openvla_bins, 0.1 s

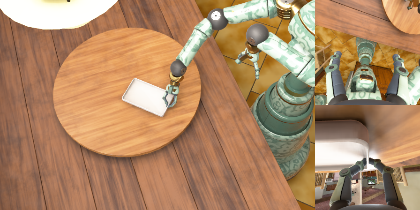R 46 2 1683, -23 89 40, 91 34 -23, 0, tips 0 -4 95, 0 4 96. L 310 -131 1347, 4 48 88, -52 -74 43, 83, tips 0 50 96, 0 -49 97. Camera 2318, -4 -48 -88

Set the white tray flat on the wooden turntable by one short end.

128 129 127 128 128 128 0 128 128 128 128 128 128 128 128 128 128 128 128 255 128 128 128 128 128 128
